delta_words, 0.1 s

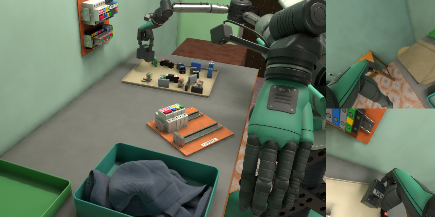R -62 504 1445, 0 100 0, -77 0 64, 24, tips 15 18 124, 15 71 125, 7 44 70, -10 40 62, -21 40 56. L 142 302 339, 1 100 -1, 34 1 94, 96, tips 15 12 123, 21 -106 124, 4 -106 125, -13 -107 122, -28 -104 102. Base. Camera 628, 2 50 86, 100 -4 0

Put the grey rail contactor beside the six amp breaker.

R right 9 up 45 near 23 ccw 8 close 15t501518496i502482496m500500497r500500497l500500499 L right 0 B500500500
